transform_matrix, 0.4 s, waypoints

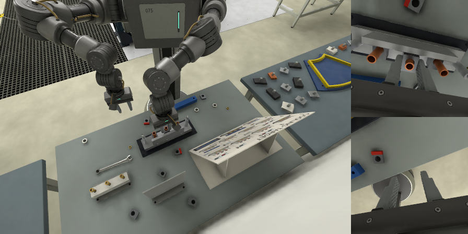R 511 -200 111, 0 0 -100, 25 -97 0, 42. L 613 -2 86, 0 0 -100, 40 -92 0, 27. Base. Camera 961 40 741, -53 1 -85, 3 100 -1
right matrix: 0.969 0.246 0.000 0.511 0.246 -0.969 0.005 -0.200 0.001 -0.005 -1.000 0.111; gripper: 0.042
left matrix: 0.915 0.403 0.004 0.613 0.403 -0.915 0.002 -0.002 0.005 0.000 -1.000 0.086; gripper: 0.027
base: 0.000 0.000 0.000

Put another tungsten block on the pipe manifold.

right matrix: 0.969 0.246 0.000 0.510 0.246 -0.969 0.005 -0.200 0.001 -0.004 -1.000 0.112
left matrix: 0.915 0.403 0.005 0.612 0.403 -0.915 0.002 -0.002 0.005 0.000 -1.000 0.076; gripper: 0.000
